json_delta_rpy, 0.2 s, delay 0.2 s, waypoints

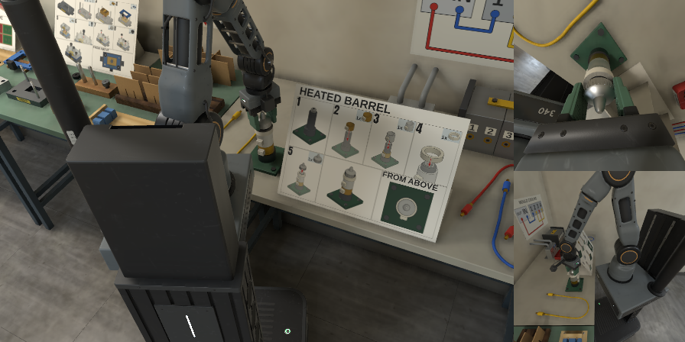R 321 -121 969, 0 -1 -100, 60 -80 0, 43. Base. Camera -715 -284 1769, 71 14 -69, 10 -99 -10

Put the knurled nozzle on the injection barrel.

{"arm": {"position": {"x": 0.9, "y": 0.1, "z": -3.2}, "rotation": {"roll": 0.4, "pitch": -0.2, "yaw": -53.2}, "grip": 0.32}, "base": {"forward": 0.5, "left": 0.0, "turn_left": 0.1}}
